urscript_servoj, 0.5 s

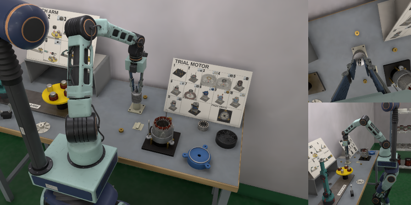R joints -25 35 -39 97 25 57 -23, 538 -30 147, 1 0 -100, 1 -100 0, 28. Torso joints 385. Base. Camera -639 -455 1057, 75 21 -63, 29 -96 3
servoj([-0.4389, 0.6025, -0.6770, 1.6974, 0.4352, 0.9906, -0.4002])
rq_move(203)
set_torso([0.385])
set_base([0.000, 0.000, 0.0000])

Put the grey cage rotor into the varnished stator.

rq_move(255)
set_base([0.000, 0.000, -0.0001])
